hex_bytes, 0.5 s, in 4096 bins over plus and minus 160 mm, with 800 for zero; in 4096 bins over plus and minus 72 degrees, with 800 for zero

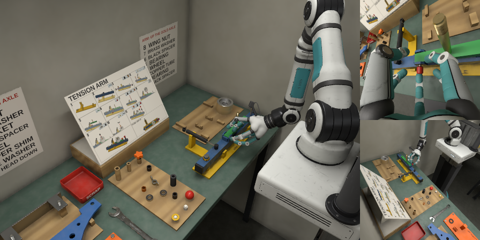R 261 858 1008, -77 61 16, 59 79 -18, 62, tips 0 -49 146, 28 -8 146, 24 33 146, -17 20 149, -38 -12 146. Base. Camera 953, 1 61 79, 100 -2 0

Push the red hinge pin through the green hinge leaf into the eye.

7DA83B7C780280C808A298008008008008008008008008008007DD8068008008007FB8007FF
